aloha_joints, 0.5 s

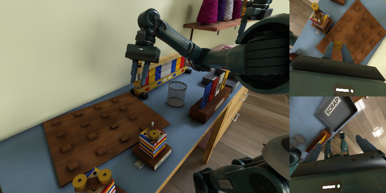R joints 113 35 -86 104 -67 102 -108, 400 -116 302, 0 0 -100, 0 -100 0, 110. L joints 68 -14 58 116 -100 -103 39, 270 486 199, -35 28 -89, 64 76 -1, 28. Torso joints 410. Base. Camera -196 607 439, 81 -25 -53, -29 -96 2
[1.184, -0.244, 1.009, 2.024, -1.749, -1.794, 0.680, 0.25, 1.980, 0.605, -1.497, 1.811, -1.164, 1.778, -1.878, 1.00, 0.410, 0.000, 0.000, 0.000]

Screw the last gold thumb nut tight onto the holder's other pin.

[1.518, -0.076, 1.402, 1.947, -2.053, -1.753, 1.553, 0.12, 1.982, 0.604, -1.495, 1.808, -1.161, 1.781, -1.879, 1.00, 0.408, 0.000, 0.000, 0.000]
